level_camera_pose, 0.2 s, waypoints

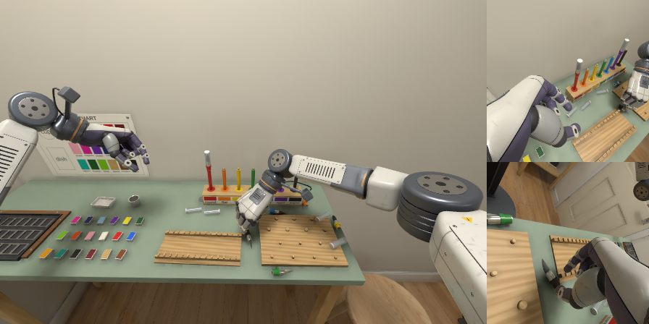R 18 510 418, -18 98 11, -69 -5 -72, 14, tips 15 27 125, 15 67 126, 7 44 74, -10 40 66, -21 39 59. L -273 297 449, 56 78 -26, -32 -9 -94, 13, tips 15 -27 124, 15 -66 126, 6 -43 74, -10 -40 66, -21 -39 60. Base. Camera 558, 0 55 84, 100 0 0
R505628355482598511431495428014t500500500i500500500m500500500r500500500l500500500 L432574362556578474468491406013t500500500i500500500m500500500r500500500l500500500 B500500500

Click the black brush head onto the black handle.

R505628354482598512430496429014t500500499i500501500r500501500l501500501 L432574362556578474468492406013t500501500r500499499
